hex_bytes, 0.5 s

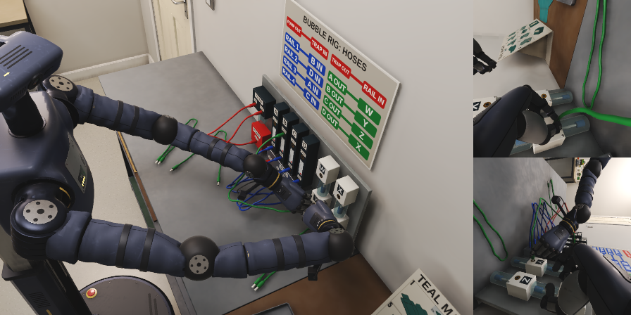R 247 937 685, 52 67 53, -71 0 70, 12, tips 17 28 106, 17 66 107, 6 44 74, -10 40 66, -21 39 60. L 218 1046 822, 66 68 31, -42 0 91, 0, tips 17 -39 124, 17 -58 126, 7 -44 69, -10 -41 61, -21 -40 55. Base. Camera 1157, 0 71 71, 100 0 0

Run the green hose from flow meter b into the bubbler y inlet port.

800800800800800800DFD800800800800800800800800800800800800800800800800800800800800800FFF80281380C7F27E58088017FF7ED8008008007FD7F37F5800800800
